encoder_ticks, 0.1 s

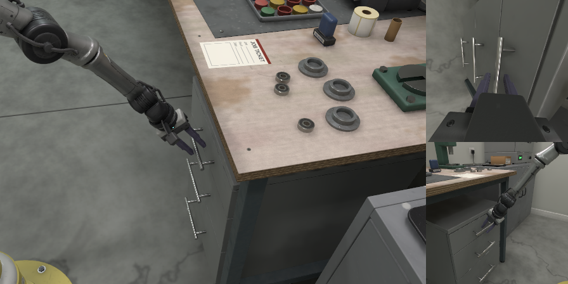R joints -21 77 49 20 -83 12 10, 605 181 24, 57 0 -82, 82 0 57, 30. Camera 401 -541 829, 23 65 -72, 96 -26 7
1807,2919,2605,2275,1107,2186,2164,30

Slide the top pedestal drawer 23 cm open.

1808,2916,2615,2266,1103,2184,2168,30
